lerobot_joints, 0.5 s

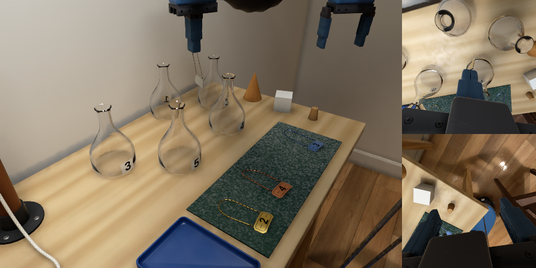R joints -11 31 67 0 -97 11, 605 -110 180, 0 0 -100, 0 -100 0, 94. L joints 7 24 81 0 -105 15, 573 274 196, -1 0 -100, 36 -93 0, 0. Torso joints 788. Camera -108 348 397, 83 -11 -54, -13 -99 -1
{"right_j1.pos": -11.4, "right_j2.pos": 30.5, "right_j3.pos": 67.0, "right_j4.pos": 0.0, "right_j5.pos": -97.5, "right_j6.pos": 11.4, "right_grip.pos": 100, "left_j1.pos": 6.7, "left_j2.pos": 23.9, "left_j3.pos": 80.7, "left_j4.pos": -0.1, "left_j5.pos": -104.9, "left_j6.pos": 14.5, "left_grip.pos": 0, "t1.pos": 788.0}

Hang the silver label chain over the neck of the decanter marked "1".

{"right_j1.pos": -11.4, "right_j2.pos": 30.5, "right_j3.pos": 67.0, "right_j4.pos": 0.0, "right_j5.pos": -97.5, "right_j6.pos": 11.4, "right_grip.pos": 100, "left_j1.pos": 8.2, "left_j2.pos": 37.4, "left_j3.pos": 58.3, "left_j4.pos": 0.0, "left_j5.pos": -95.4, "left_j6.pos": 32.9, "left_grip.pos": 0, "t1.pos": 788.0}
